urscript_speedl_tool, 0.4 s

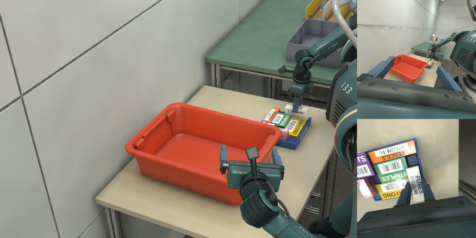R 380 1115 1759, -7 100 4, 48 0 88, 27. L 113 759 1010, 1 7 100, 99 16 -2, 110. Base. Camera 1193, -4 54 84, 100 7 0

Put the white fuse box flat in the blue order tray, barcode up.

speedl(in_tool([-0.003, 0.002, 0.034, 0.00, 0.09, 0.00]), a=5) # right
rq_move(223) # right
speedl(in_tool([0.000, 0.000, 0.000, 0.00, 0.00, 0.00]), a=5) # left
rq_move(0) # left
set_base([0.000, 0.000, 0.000])
